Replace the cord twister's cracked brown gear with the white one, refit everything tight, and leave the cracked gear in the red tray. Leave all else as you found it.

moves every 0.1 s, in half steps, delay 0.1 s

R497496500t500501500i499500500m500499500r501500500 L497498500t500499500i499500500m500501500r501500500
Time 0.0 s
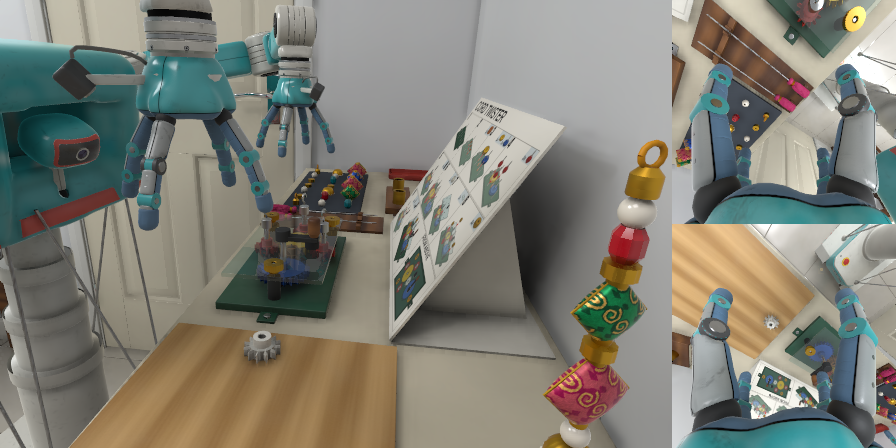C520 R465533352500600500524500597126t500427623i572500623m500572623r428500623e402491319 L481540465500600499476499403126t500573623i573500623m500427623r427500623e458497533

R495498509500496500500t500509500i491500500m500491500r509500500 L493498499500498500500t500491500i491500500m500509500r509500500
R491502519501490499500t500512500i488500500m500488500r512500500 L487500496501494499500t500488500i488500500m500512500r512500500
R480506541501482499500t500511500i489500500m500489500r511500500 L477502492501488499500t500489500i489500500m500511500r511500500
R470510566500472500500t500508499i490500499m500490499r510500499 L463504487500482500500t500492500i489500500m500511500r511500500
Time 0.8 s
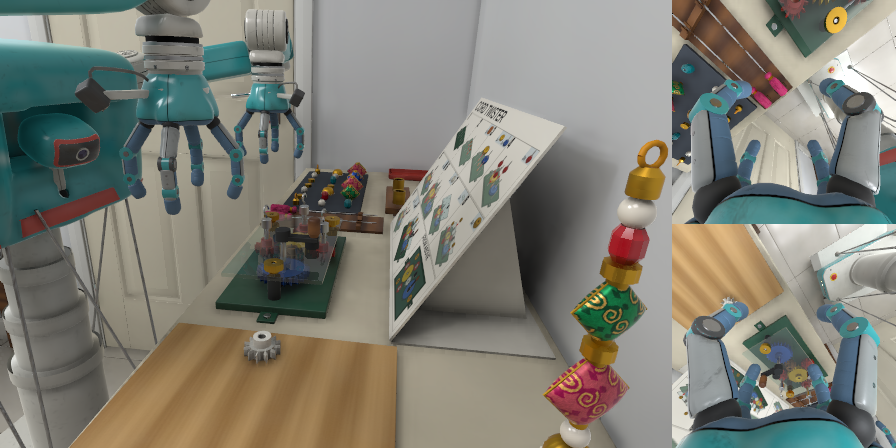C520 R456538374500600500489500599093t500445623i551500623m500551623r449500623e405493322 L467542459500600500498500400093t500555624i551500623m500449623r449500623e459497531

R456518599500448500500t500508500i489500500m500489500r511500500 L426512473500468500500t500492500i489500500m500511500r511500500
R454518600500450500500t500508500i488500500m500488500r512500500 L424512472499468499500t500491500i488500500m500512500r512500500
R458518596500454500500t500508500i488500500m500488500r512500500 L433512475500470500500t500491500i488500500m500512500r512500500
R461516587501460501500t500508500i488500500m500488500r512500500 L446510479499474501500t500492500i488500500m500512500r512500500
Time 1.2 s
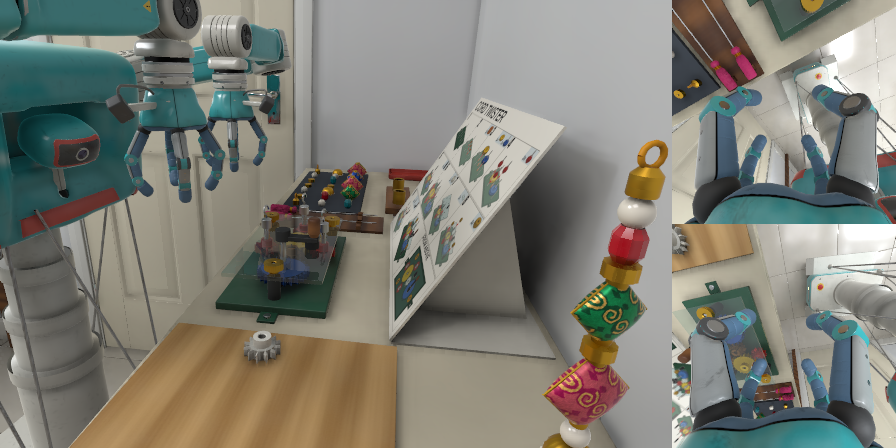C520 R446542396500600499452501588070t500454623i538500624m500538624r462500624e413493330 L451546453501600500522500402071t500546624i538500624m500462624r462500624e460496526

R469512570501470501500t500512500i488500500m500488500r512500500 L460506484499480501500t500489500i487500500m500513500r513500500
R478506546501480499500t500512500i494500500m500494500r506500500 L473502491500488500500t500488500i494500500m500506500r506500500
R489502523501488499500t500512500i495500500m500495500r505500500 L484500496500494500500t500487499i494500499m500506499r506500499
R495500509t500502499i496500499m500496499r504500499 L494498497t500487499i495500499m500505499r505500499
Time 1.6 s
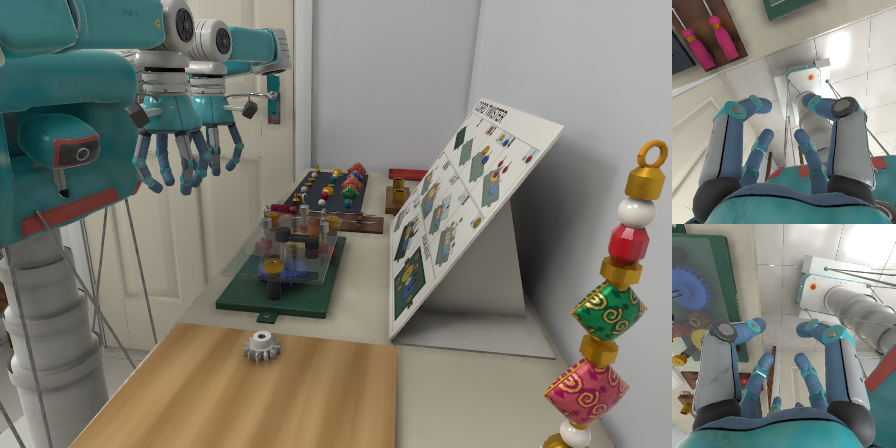C520 R441545409500600500435500576046t500467623i527500624m500527624r474500624e419495339 L444547450500600500534500406046t500533624i527500624m500473624r473500624e461496521

Rt500509497i483500494m500483494r517500494 Lt500492497i484500494m500516494r516500494
Rt500505500i499500500m500499500r501500500 Lt500497500i498500500m500502500r503500500
Rt500508498i490500496m500490496r510500496 Lt500494498i492500497m500508497r508500497
Rt500516494i482500490m500482490r518500490 Lt500484493i482500490m500518490r518500490
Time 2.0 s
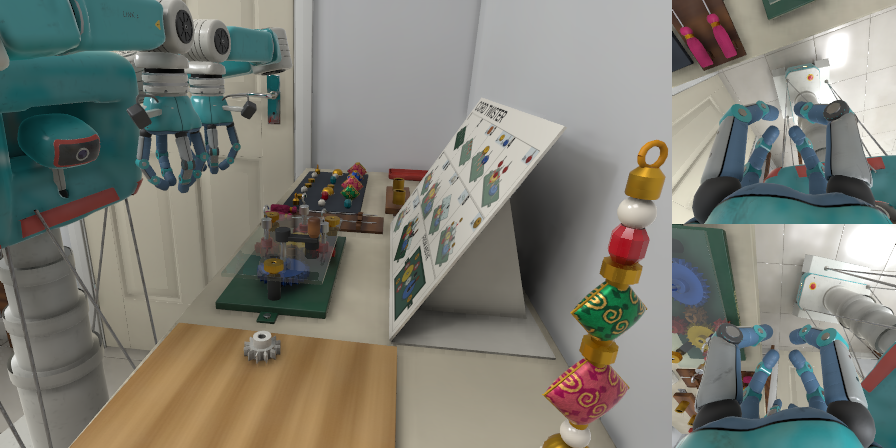C520 R440545409500600500434500575030t500475622i518500621m500518621r482500621e420495340 L444547449500600500534500406028t500524622i518500621m500482621r482500621e461496520

Rt500500501i506500502m500506502r494500502 Lt500499500i499500500m500501500r500500501
R497494500i511500504m500511504 L497494500t500504503i509500504m500491504r491500504
hold
hold
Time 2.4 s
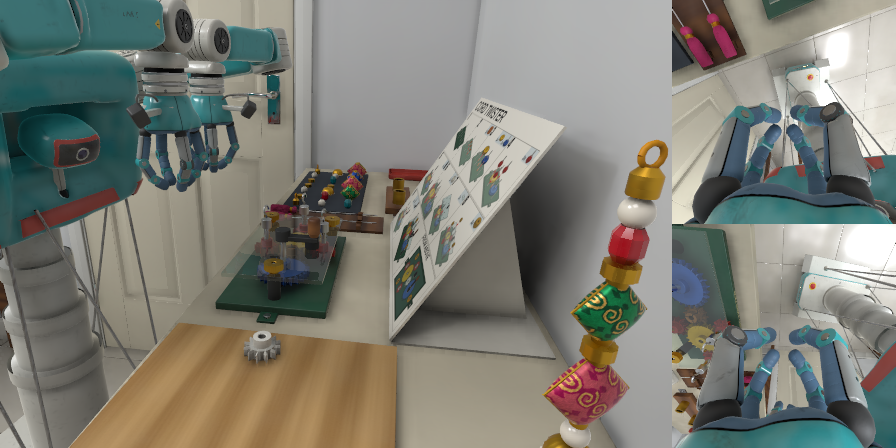C520 R440545409500600500434500575028t500478622i519500622m500519622r481500622e420495340 L444547449500600500534500406023t500520622i516500621m500484621r484500621e461496520

L499498501
Rr499500500
B501500500
B509500499
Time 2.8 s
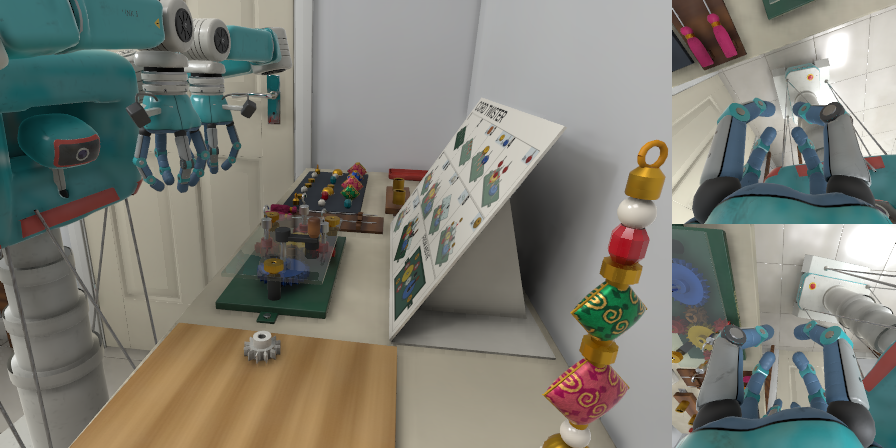C520 R440545409500600500434500575034t500476623i524500623m500524623r476500623e420495340 L444547449500600500534500406031t500522623i522500623m500478623r478500623e461496520

B523500497
B536500495
B547500492
B553499490
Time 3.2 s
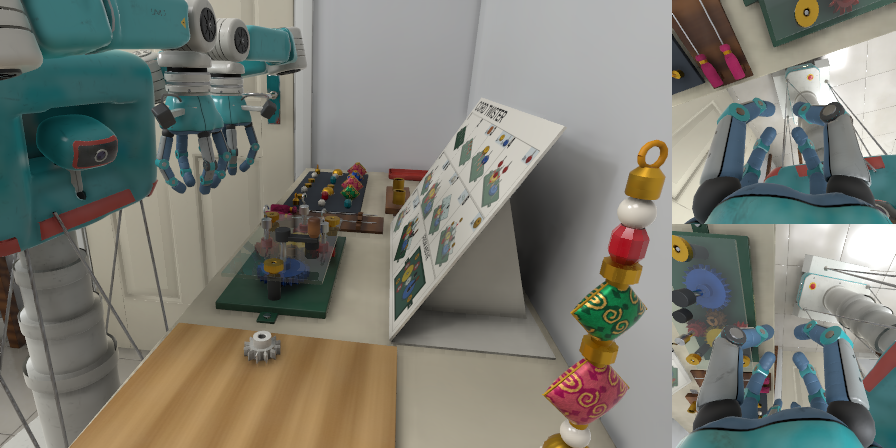C520 R452545406500600500435500576034t500476623i524500623m500524623r476500623e429495337 L455547446500600500534500406031t500522623i522500623m500478623r478500623e470496518

B556499491
B555498495
B548498496
B537498500
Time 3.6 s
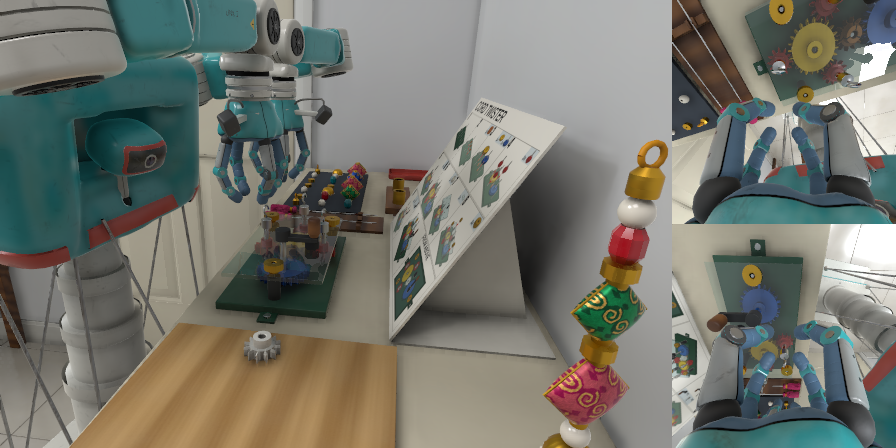C520 R474545397500600500437500578034t500476623i524500623m500524623r476500623e448495330 L479547437500600500530500405031t500522623i522500623m500478623r478500623e495496509

B523498504
hold
hold
hold
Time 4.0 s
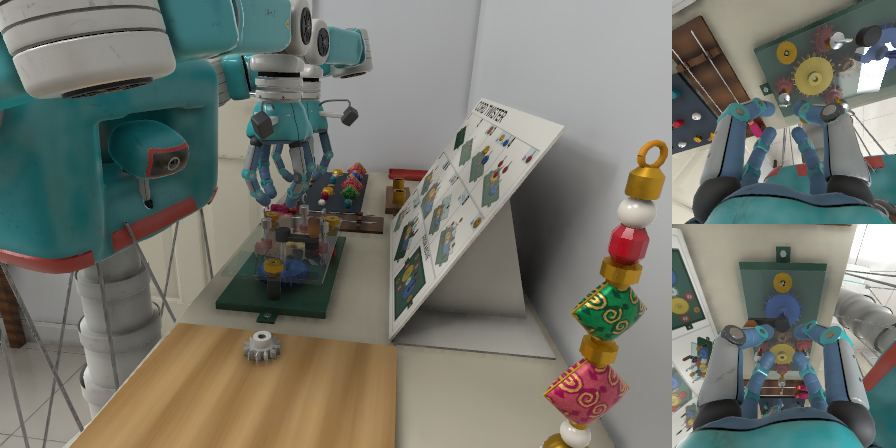C520 R481545395500600500437500578034t500476623i524500623m500524623r476500623e458495327 L486547435500600500531500405031t500522623i522500623m500478623r478500623e506496505

hold
hold
hold
hold
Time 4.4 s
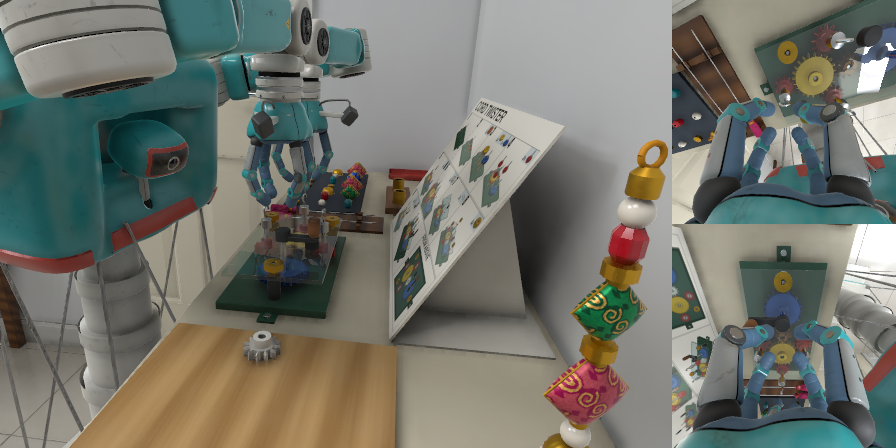C520 R481545395500600500437500578034t500476623i524500623m500524623r476500623e458495327 L486547435500600500531500405031t500522623i522500623m500478623r478500623e506496506

R500504497 L503504497 B500500500
R504516496 L508514494
R504536496500502500500 L506534497
R500552497 L500550500
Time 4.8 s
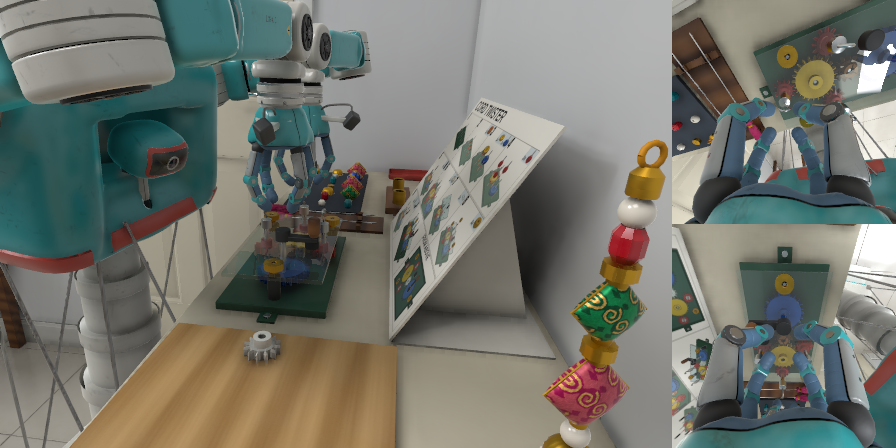C520 R482548394500600500437500578034t500476623i524500623m500524623r476500623e458496326 L487550435500600500531500405031t500522623i522500623m500478623r478500623e506497505

R497548500500502500500 L499548501
R499536501 L499536499
R499522501500502500500 L497524500
R499512501t500504500i497500500m500497500r504500500 L497512500t500495500i496500500m500504500r504500500
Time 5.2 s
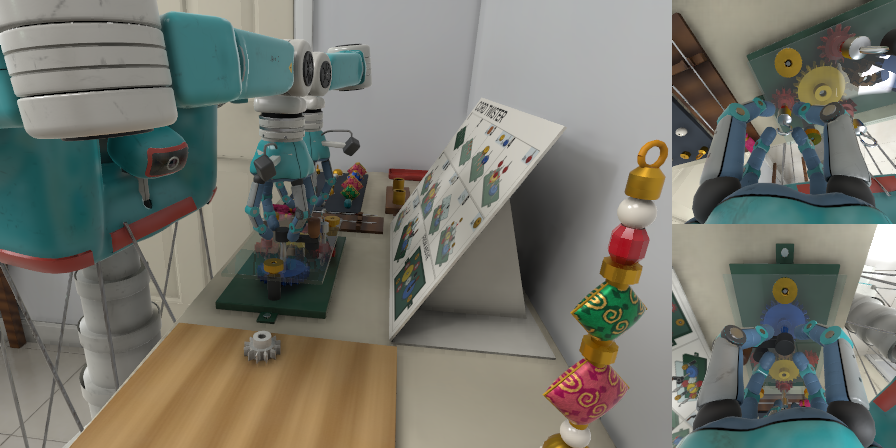C520 R482558394500600500438500579034t500476623i524500623m500524623r476500623e459502326 L488560435500600500531500405031t500522623i522500623m500478623r478500623e507503505

R499504501499502499500t500512500i489500500m500489500r512500500 L499506501t500488500i488500500m500512500r512500500
R497502500t500512500i489500500m500489500r512500500 Lt500488500i488500500m500512500r512500500
R497498500500500500500t500504499i495500499m500495499r505500498 Lt500495498i493500497m500507497r507500497
Rt500512492i483500490m500482490r520500488 Lt500486491i480500487m500521487r521500487
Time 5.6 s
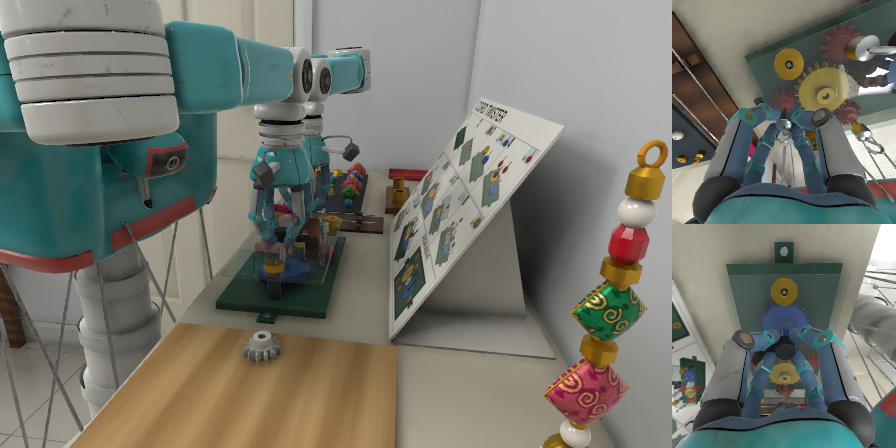C520 R482559394500600500439500579020t500484624i517500624m500517624r482500625e459504326 L488561435500600500531500405014t500513624i514500624m500486624r486500624e507504505

Rt500523483i469500476m500468476r534500474 Lt500476482i468500474m500533473r533500473
Rt500522485i471500479m500470478r532500477 Lt500472478i464500468m500537467r537500467
Rt500520487i474500482m500473480r530500479 Lt500478485i471500478m500531477r531500477
Ri475500483m500473481 Lt500480487i473500481m500529479r529500479
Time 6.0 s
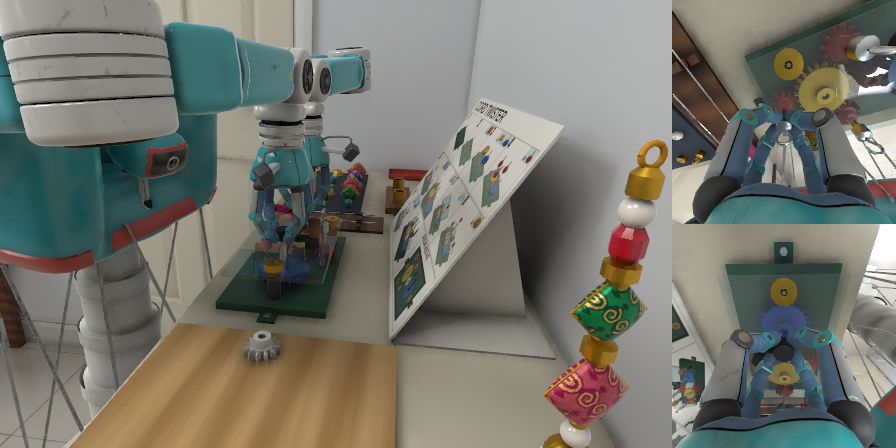C520 R482559394500600500439500579016t500486622i514500621m500515622r484500622e459504326 L488562435500600500531500405010t500511622i511500621m500488622r488500622e507504505

hold
R497486500 L497488500
R499474499 L497478500
R500460497t500521486i473500481m499471479r532500476 L499466501t500478485i471500478m500531477r530500477
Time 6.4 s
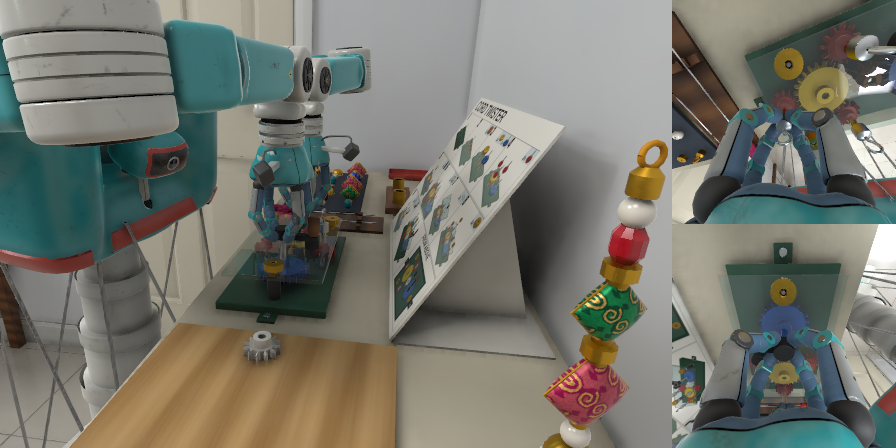C520 R482558394500600500439500579016t500486622i514500621m500515622r484500622e459503326 L488561435500600500531500405010t500511622i512500622m500487622r488500622e507504505

R500456492t500519488i475500484m499473482r530500479 L501464501500504500500t500480486i473500480m500529479r529500479
R506468473 L516468504500520500500
R514484447 L530476506500540500500
R521510420 L550494512500560500500
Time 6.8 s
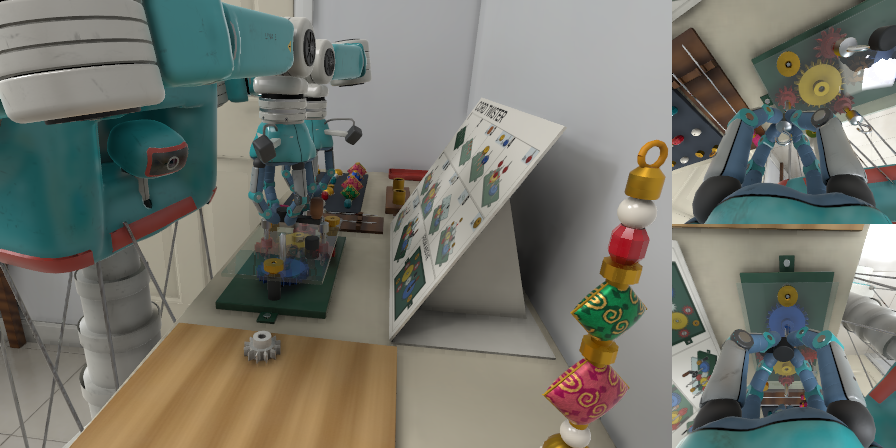C520 R483551390500600500439500579016t500486622i514500621m500515622r484500622e457500324 L490554435500600500520500402010t500511622i511500622m500487622r488500622e507501506

R525528402m499473481e455518437 L565512515500574500500
R527538390e451516439 L581526519500584500500t500479485i471500478m500531476r530500476
R529542389 L585536521500590500500
R530542388m499473481 L580544521501586499500t500476482i468500474m500534472r533500472
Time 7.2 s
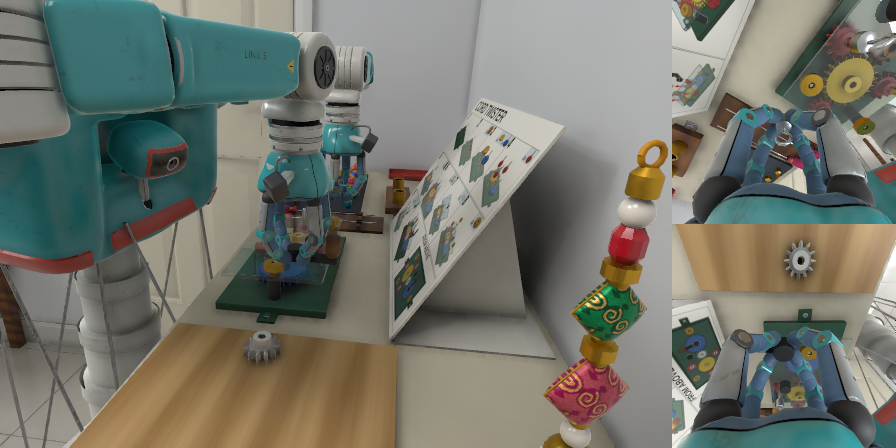C520 R489558368500600500439500579016t500486622i514500621m500515622r484500622e448502311 L506558439500600500465500406010t500511622i511500622m500487622r488500622e506504511

R529542389m499473481 L567548517501576499500t500474480i465500470m500536468r536500468e499524513
R527544388m499473481 L544550512500556500500i466500471m500536469r535500470
R526542395m498473481 L523548505499536499500t500480486i473500480m500530478r529500478
R519542419m498473481r530499478 L509546503500518500500t500480487i473500481m500529479r529500479
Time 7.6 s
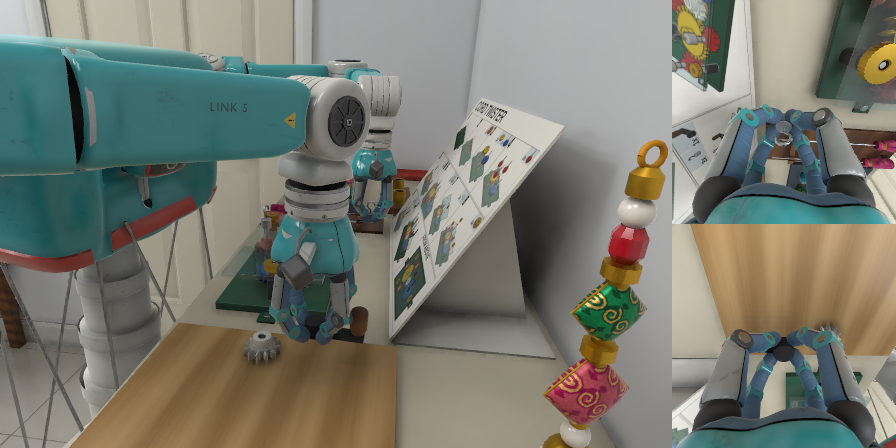C520 R497569341499600500439499579016t500486622i514500621m500515622r484500622e437509301 L519570442500600500423500436010t500511622i511500622m500488622r488500622e506512514

R514538447m498473481r530499478 L503536500500506500500
R505526474m498473481r530499478 L499524501
R500514492t500515491i481499489m498479487r524499485 L497512500t500484490i479500486m500523485r523500485
Rt500505497i493500497m499492496r509500496 L497504500t500494497i492500496m500509496r508500496
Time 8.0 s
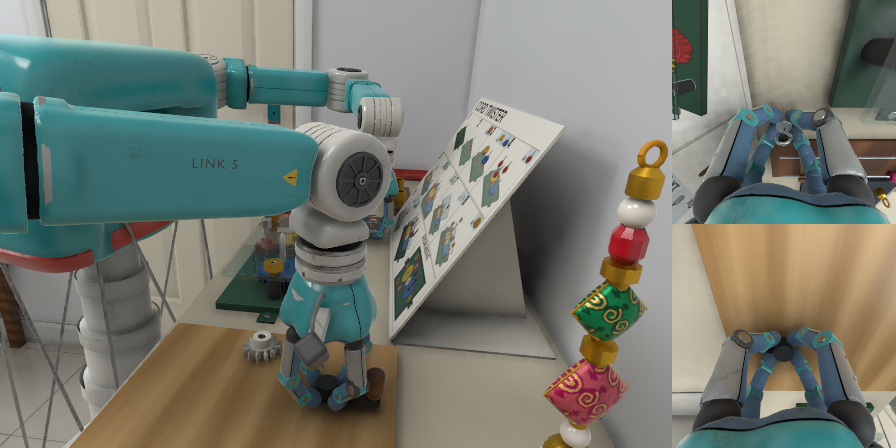C520 R499575333499600500439499579016t500486622i514500621m500515622r484500622e435512300 L519577442500600500421500438010t500511622i512500622m500488622r488500622e506515514

R499500501t500499500i501500500m500501500r499500500 Lt500501500i501500500m500499500r499500500
Rt500498500i502500500m500502500r498500500 Lt500502500i502500500m500498500r498500500
Rt500497500i502500500m500503500r497500500 Lt500503500i503500500m500497500r497500500
Rt500497500i503500500m500503500r496500500 Lt500504499i503500499m500497499r497500499
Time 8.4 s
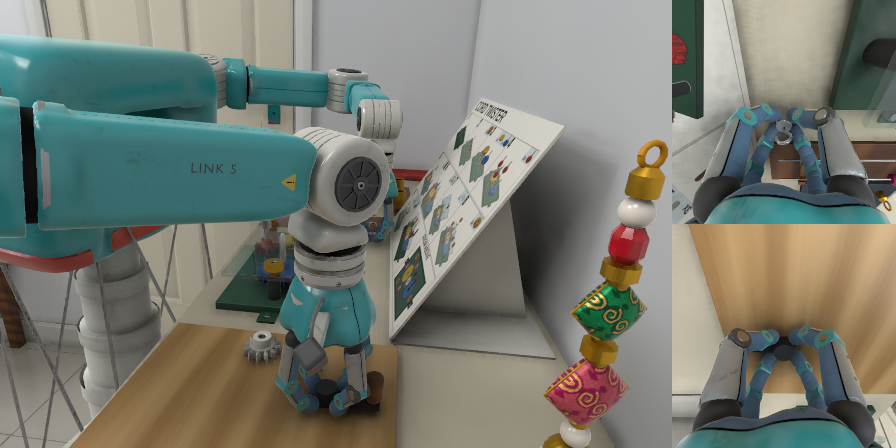C520 R499576333500600500439500579021t500483622i516500622m500517622r482500622e435512300 L519577442500600500421500438015t500514623i514500622m500485623r485500623e506516514

Rt500491500i509500500m500508500r491500500 Lt500509500i509500500m500491500r491500500
Rt500490501i508500501m500507501r490500501 Li509500501
Rt500490501i507500501m500506501r490500501 Lt500506501
R500496500t500492501r492500501 Lt500503501r497500501
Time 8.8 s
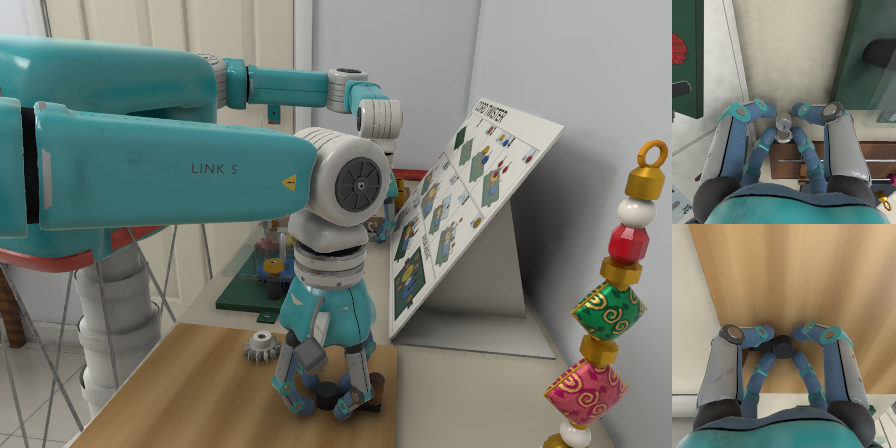C520 R499576333500600500439500579035t500475622i523500622m500524622r475500622e435512300 L519577442500600500421500438031t500522622i521500622m500478622r478500622e506516514

R499484499i503500501r494500501
R497466500t500501501i498500501m500497501r501500501
R499442501t500504500m500497500r504500500
R497430506t500505500m500497500r505500500
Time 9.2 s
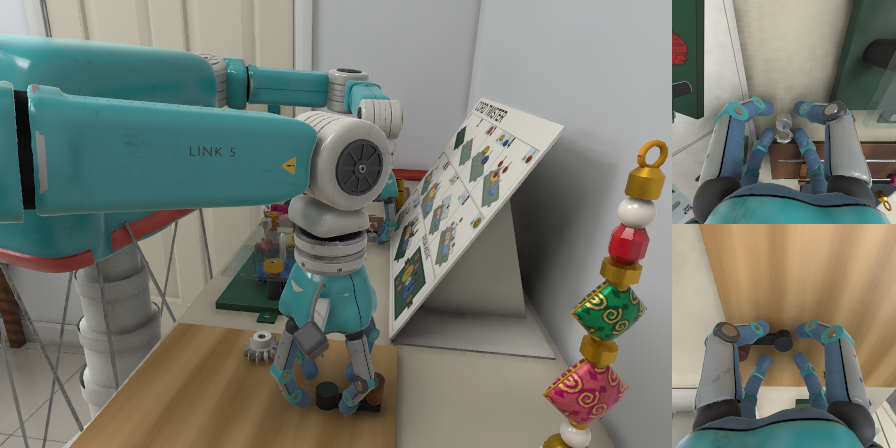C520 R499571333500600500439500579041t500470623i525500623m500525623r470500623e435511300 L519577442500600500421500438034t500524623i524500623m500476623r476500623e506516514

R493434519501502499500t500505500i498500500r506500500
R487446534500504500500t500501499i497500499m500498499r502500499e503470503
R481456557500506500500t500512495i481500491m500481492r518500492e513474512
R475464578500508500500t500503500i499500500m500499500r502500500e522482518
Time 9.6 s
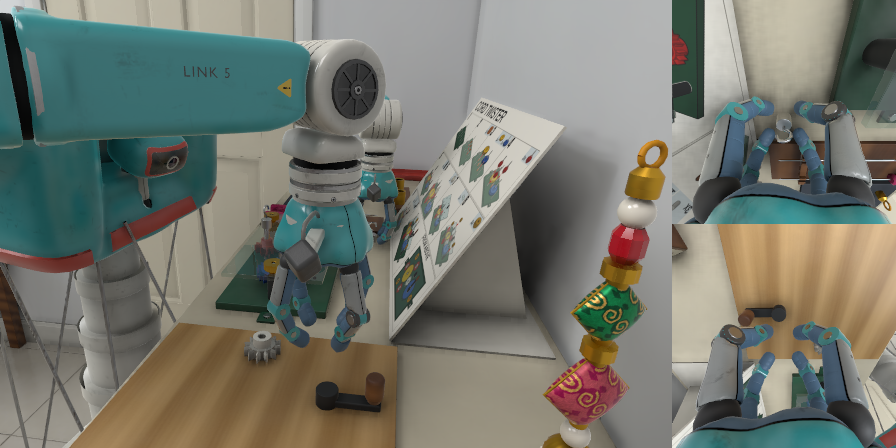C520 R497558339500600500441500581033t500475623i522500623m500522623r476500623e435505300 L519577442500600500421500438035t500524623i524500623m500476623r476500623e506516514

R468472597500510500500t500508498i489500496m500490496r512500496e530488523
R466478608500512500500t500496503i509500504m500509504r494500504e536486532
R463478614500512500500r495500502 Le500500503
R463480614501514501500t500496502m500508503 L499500501
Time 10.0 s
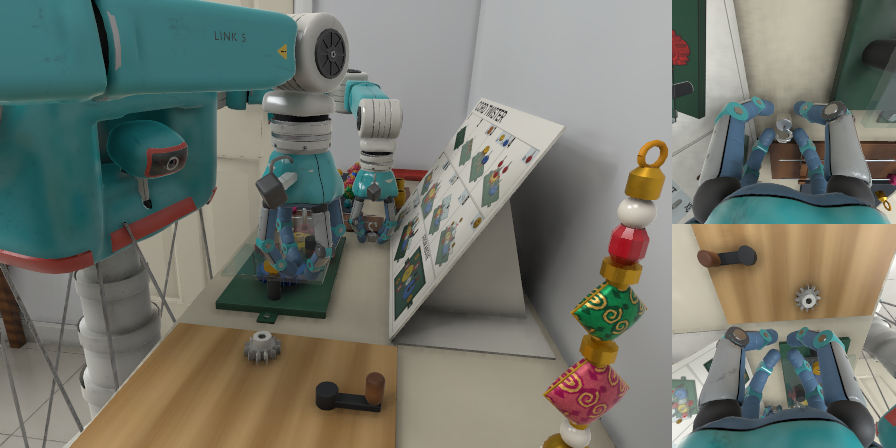C520 R489553363500600500448500585026t500479623i518500622m500518622r481500622e444500308 L519577442500600500422500438034t500524623i524500623m500476623r476500623e506516514

R464476613500514500500
R462482613500514500500i502500500
R466480614501514501500
R464480613501514501500
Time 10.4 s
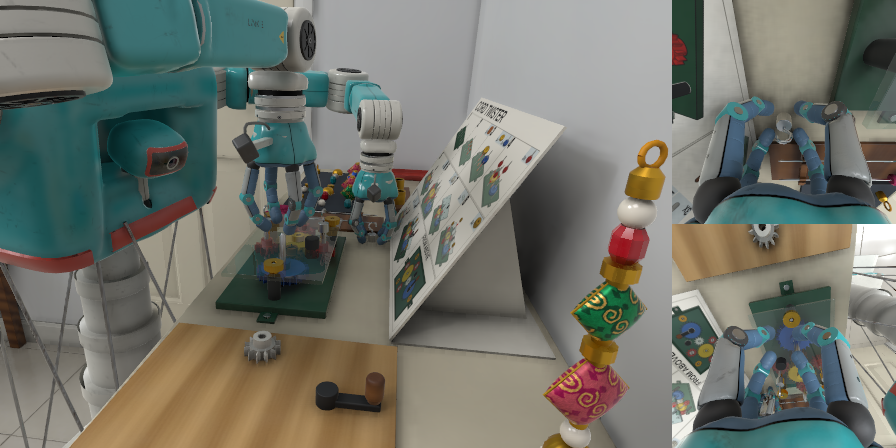C520 R482549385501600500456501590031t500478623i522500623m500522623r478500623e452497317 L519577442500600500421500438035t500524623i524500623m500476623r476500623e506516514

R464480610500514500500
R467484604500512500500
R471498588500508500500
R477514567501506499500
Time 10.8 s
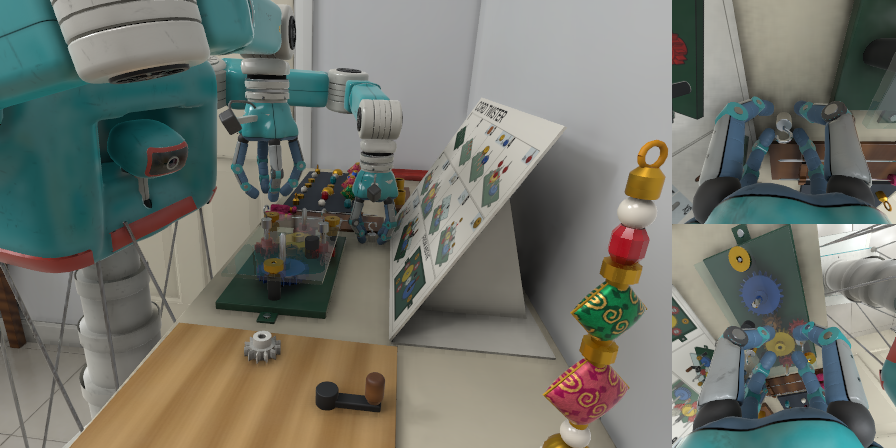C520 R475546408500600499465501594031t500478623i522500623m500522623r478500623e462493335 L519577442500600500421500438035t500524623i524500623m500476623r476500623e506516514

R487534540
R493552519501502501500
R497558506
R499550501
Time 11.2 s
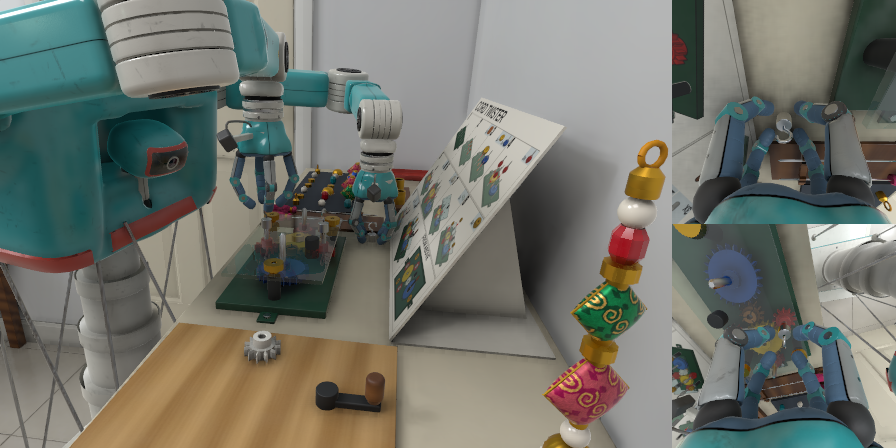C520 R473557416500600500467500594031t500478623i522500623m500522623r478500623e466499344 L519577442500600500421500438035t500524623i524500623m500476623r476500623e506516514

R497534500
R497518500t500505500i496500500m500495500r504500500
R499506499t500513500i488500500m500488500r511500500
R499502499m500488500r512500500
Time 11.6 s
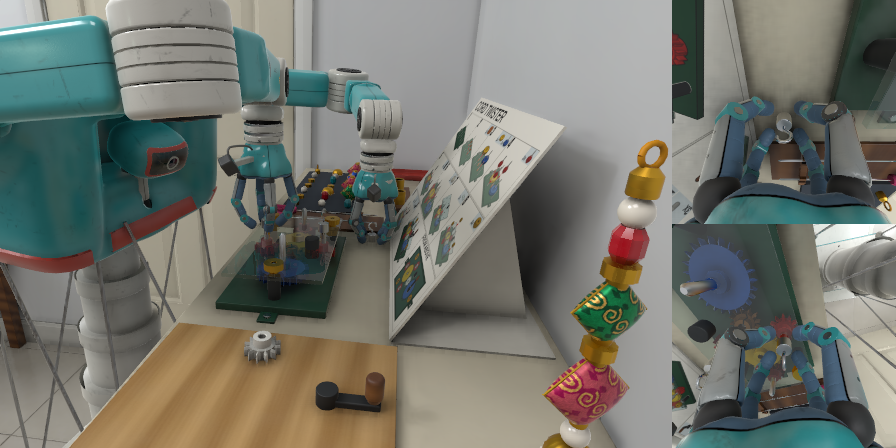C520 R473562416500600500467500594027t500480623i521500623m500520623r479500623e467502344 L519577442500600500421500438035t500524623i524500623m500476623r476500623e506516514

Rt500504498i494500498m500494497r505500498
R499498501t500513491i480500488m500479487r520500488
Rt500523483i469500476m500466473r532500475
Rt500528479i465500469m500462467r537500468
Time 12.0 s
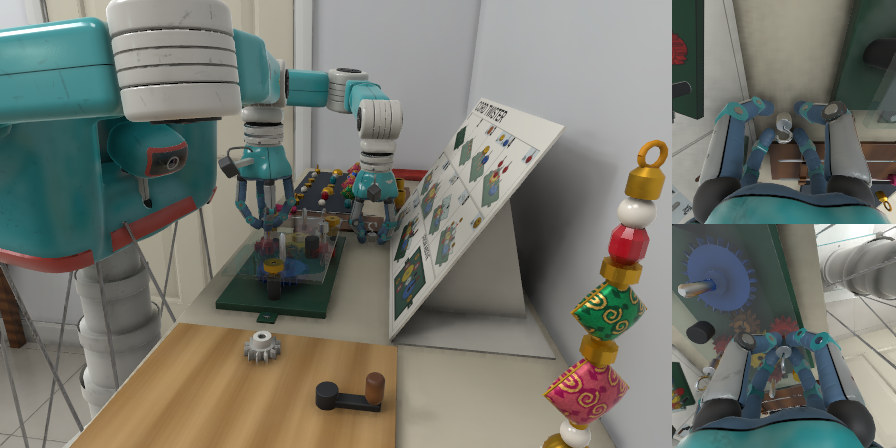C520 R473563416500600500467500594012t500488622i512500622m500513622r487500622e467502344 L519577442500600500421500438035t500524623i524500623m500476623r476500623e506516514

Rt500528478i465500467m500462465r537500466
hold
R497494500i465500467
R497486500
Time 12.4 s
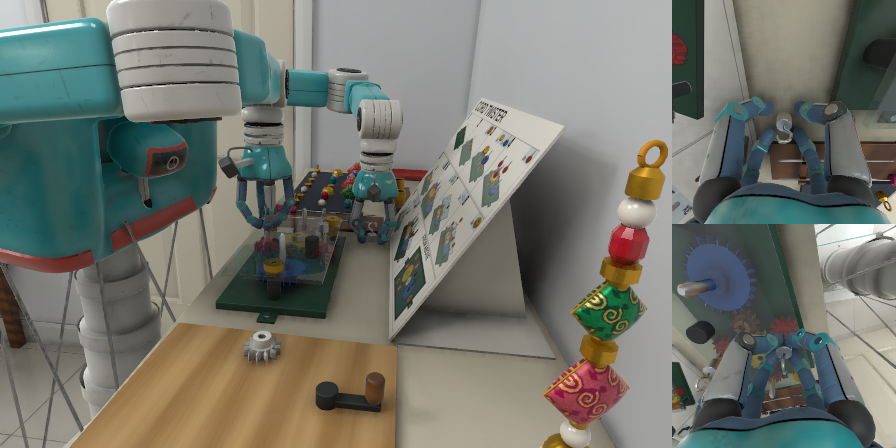C520 R473563416500600500467500594010t500489622i511500621m500512622r488500622e467502344 L519577442500600500421500438035t500524623i524500623m500476623r476500623e506516514

R499476499
R500460497
R501452493e493466496 L497494500
R507458479 L499480501
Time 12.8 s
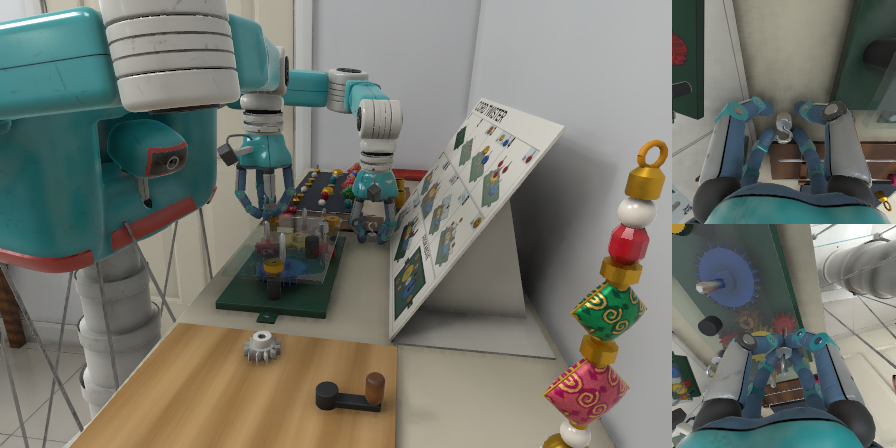C520 R473557415500600500467500594010t500489622i511500621m500512622r488500622e466500344 L519577442500600500421500438035t500524623i524500623m500476623r476500623e506516514

R515466461 L499462501t500498500i499500500m500502500r502500500
R523480439 L499438499t500496498i494500498m500505498r506500498
R528494422 L496420496t500499500i499500500m500502500r502500500
R535508406 L487424488500494500500
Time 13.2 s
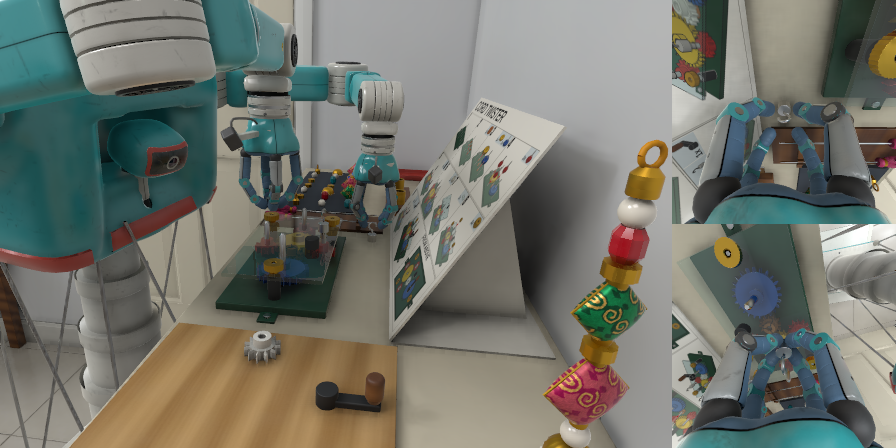C520 R477551405500600500467500594010t500489622i511500621m500512622r488500622e463496336 L519567442500600500422500438030t500521622i521500622m500478622r479500623e506512514

R540516394 L475434474500488500500t500501501
R541520390 L464442454500480500500
R541522390 L451446439500474500500r499500500
R540522392 L437452424500472500500
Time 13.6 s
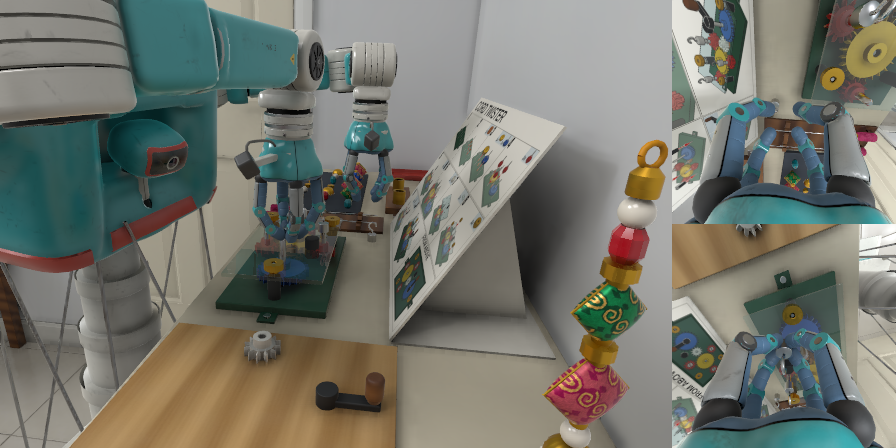C520 R486556382500600500467500594010t500489622i511500621m500512622r488500622e455500320 L513554435500600500429500430031t500522623i522500623m500478623r478500623e507504509

R540524394i465500468m500462464r537500466e458512449 L432456415500472500500
R536528404e465510461 L436472422500476500500
R532534417499500499500 L448492436500478500500
R524540437 L468520461500486500500
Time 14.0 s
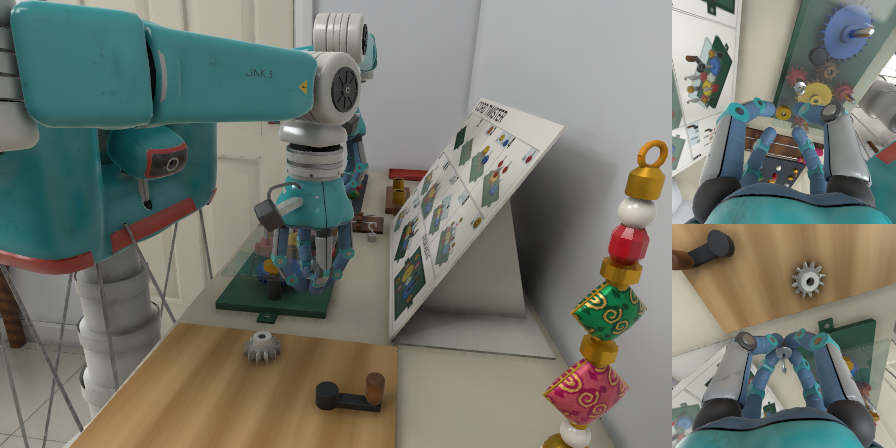C520 R496563358500600500467500594010t500489622i511500621m500512622r488500622e444504307 L498547416500600500446500416031t500522623i522500623m500478623r478500623e506499488

R517544453 L483542481499492499500
R509546473 L491556495e503524497
R504542487 L497556500
R501530496 L499540501
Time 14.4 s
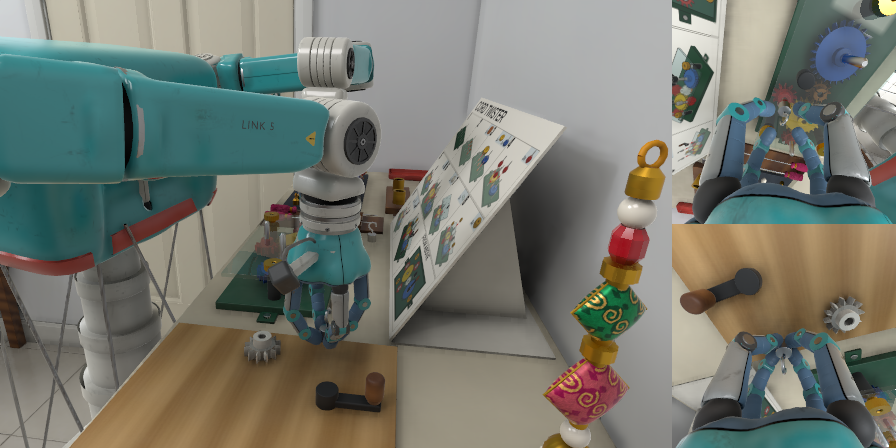C520 R498572351500600500467500594010t500489622i511500621m500512622r488500622e443509306 L496556413500600500449500414031t500522623i522500623m500478623r478500623e506502485

R499516499t500522485i472500478m500468475r530500476 L500520500t500496500i497500500m500503500r504500500
R499506501t500508496i489500494m500487494r512500494 L499508501t500488500i489500500m500511500r512500500
Rt500499500i501500500m500501500r499500500 L499502501t500488500i489500500r512500500
Rt500498500i502500500m500502500r498500500 Lt500494500i489500500m500510500r506500500
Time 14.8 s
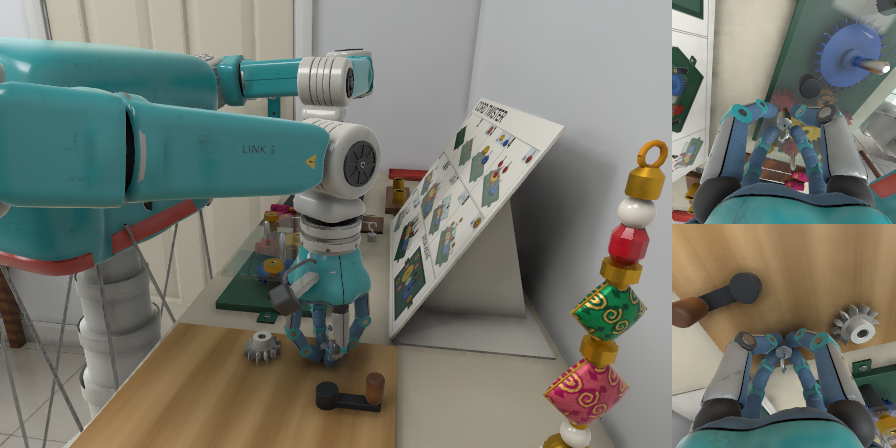C520 R499576350500600500467500594011t500488622i512500622m500513622r487500622e443511306 L496561413500600500449500414019t500515624i518500623m500483623r483500624e507506485

Rt500497500i503500500m500503500r497500500 Li494500500m500503500r506500500
Rt500496500i503500500m500504500r497500500 Lt500492496i492500495m500509495r510500495
Rt500490500i510500500m500510500r490500500 Lt500482489i478500485m500523485r525500484
Rt500488501i509500501m500512501r488500501 Lt500474482i468500473m500533474r534500472
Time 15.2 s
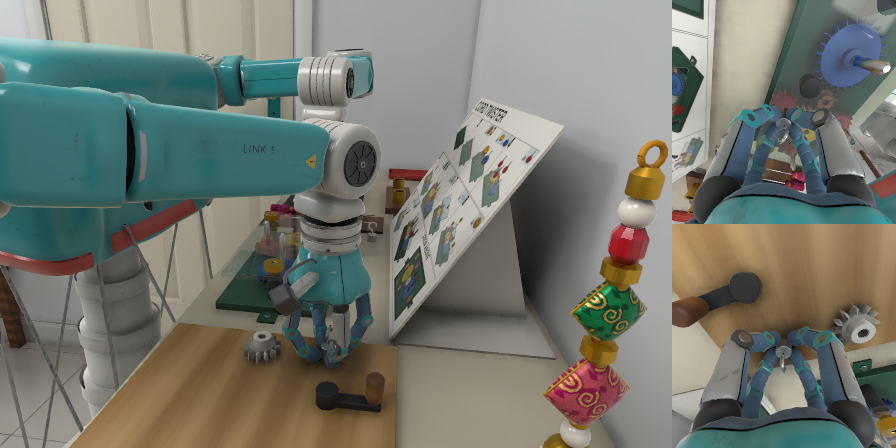C520 R499576350500600500467500594017t500485622i515500622m500515622r484500622e443511306 L496561413500600500449500414012t500512624i513500624m500486623r487500624e507506485

Rt500487501i509500501m500512501r488500501 Lt500477484i469500476m500531476r531500475
Rt500490502i507500502m500510502r490500502 Lt500477483i469500475m500531475r532500474
Rt500493501m500508501 Lt500476482i468500473m500533473r533500472
Rt500501500i498500500m500498500r502500500 L500486500t500475482i467500472m500534472r534500471
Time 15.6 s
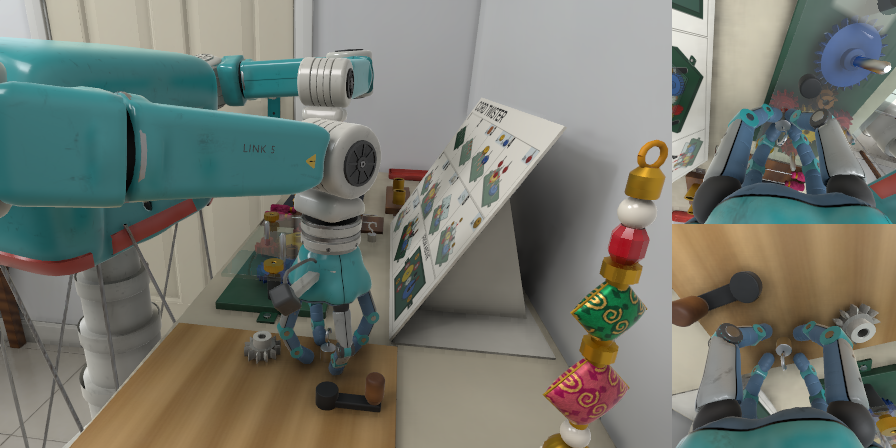C520 R499576350500600500467500594039t500473622i523500622m500526622r474500622e443511306 L496561413500600500449500414010t500511622i512500622m500487622r489500623e507506485

Rt500513496i483500493m500482493r518500493 L500474500t500474481i466500471m500534471r535500470
Rt500524489i470500482m500467483r532500483 L503462500500502500500m500535470r535500469
Rt500528484i464500473m500463474r537500474 L507464501500508500500
Rt500492504i514500506m500512506r489500505 L527478504500518500500
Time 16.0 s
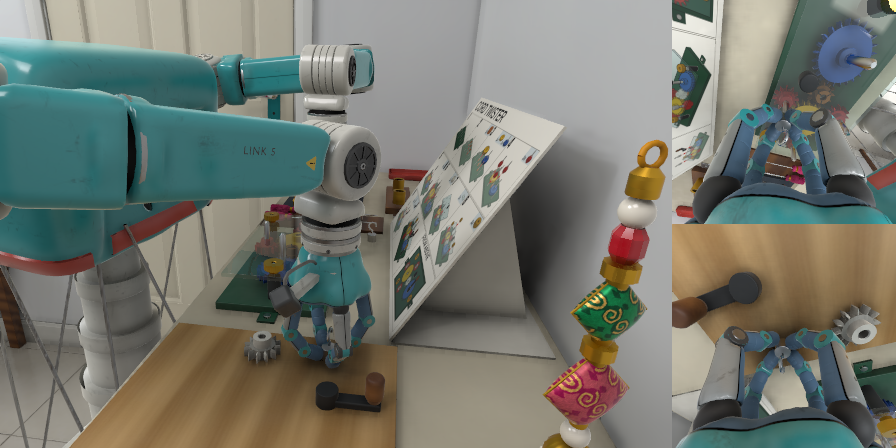C520 R499576350500600500467500594012t500486618i511500617m500511617r486500618e443511306 L497556413500600500448500415010t500511622i512500622m500487622r489500623e507504486

Rt500487507i518500508m500517508r486500507 L550500506500530500500
Rt500485507i520500508m500519508r484500507 L568526507500536500500
Rt500491503i512500503m500511503r490500503 L574546507500538500500
Rt500494502i508500502 L557560504500530500500
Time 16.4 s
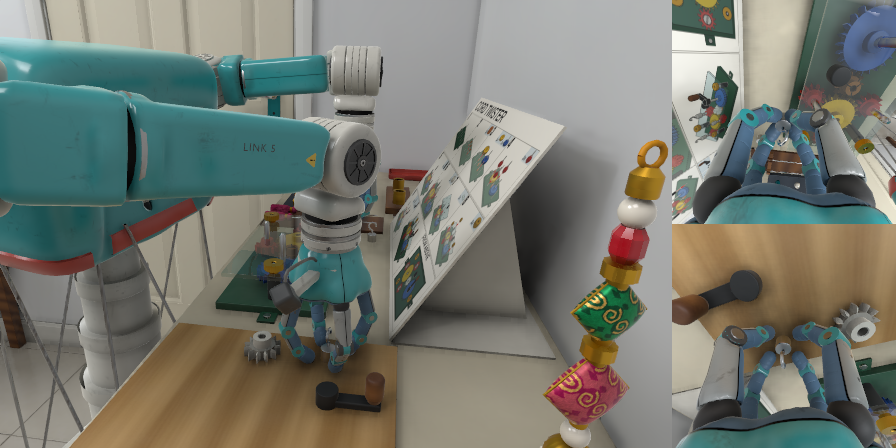C520 R499576351500600500467500594035t500476624i523500623m500524624r476500624e443511306 L509559415500600500430500429010t500511622i512500622m500487622r489500623e507505487

Rt500497501i506500501m500504501r496500501 L533566504500520500500
Rt500497501r497500501 L513564501500510500500
Rm500502501 L503554500
Rt500498500i503500501r499500501 L499534499
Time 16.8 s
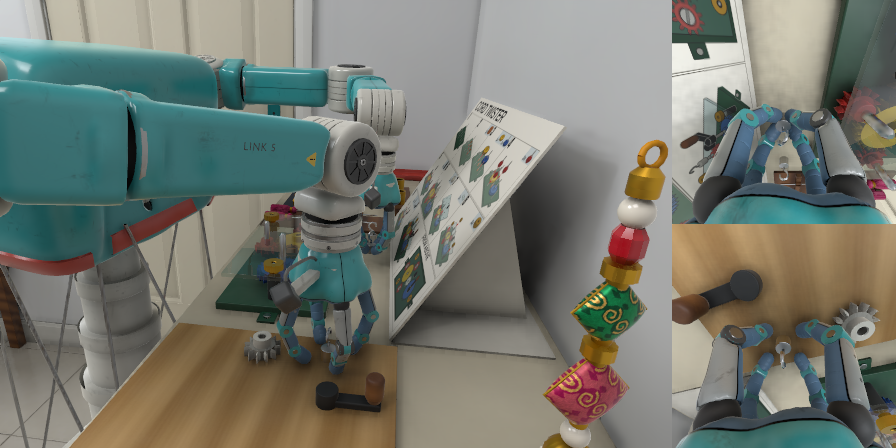C520 R499576351500600500467500594039t500474624i526500624m500526624r473500624e443511306 L516573415499600500421500438010t500511622i512500622m500487622r489500623e507513487

L497518500t500480487i472500480m500528480r529500479
Rm500501500 Lt500493496i489500494m500511494r511500494
Rt500502499i502500500r500500499 L499502501t500501500i501500500m500499500r499500500
Rt500503499i501500500m500499500 Lt500502500i502500500m500498500r498500500
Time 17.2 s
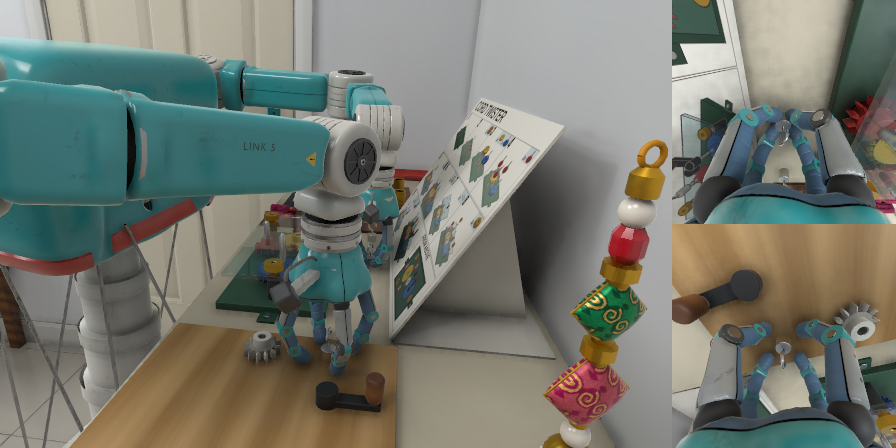C520 R499575351500600500467500594040t500473624i527500624m500526624r474500624e443511306 L516577415500600500421500438011t500512623i513500623m500487623r488500623e507516487

Rr501500500 Lt500503500i503500500m500497500r497500500
R496504499500500500500i500500501 Lt500503500i503500500m500496500r497500500
Rm500498500r502500500 Lt500511500i511500500m500490500r489500500
Ri499500500 Lt500509500i509500500m500492500r491500500
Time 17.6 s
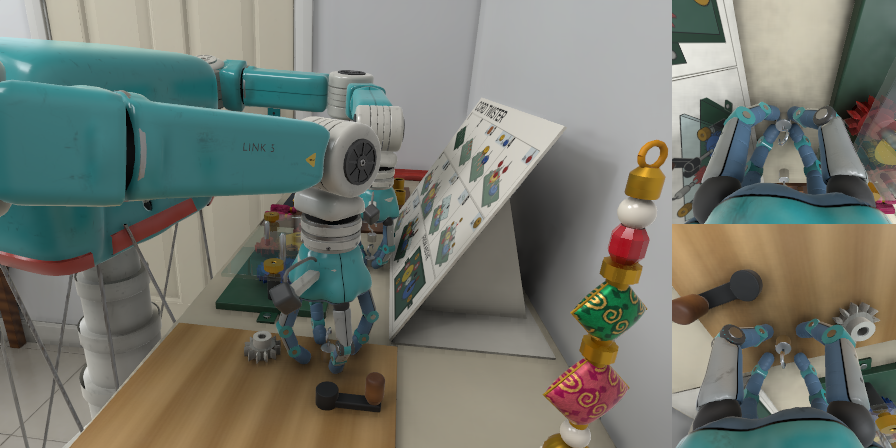C520 R499576351500600500467500594038t500475623i526500623m500526624r474500624e443511306 L516577415500600500421500438019t500515623i516500623m500483623r485500623e507516487

R497504500m500497499 Lt500507500
Ri499500500
R497500500 L499496499
R497486500i498500500 L499492499
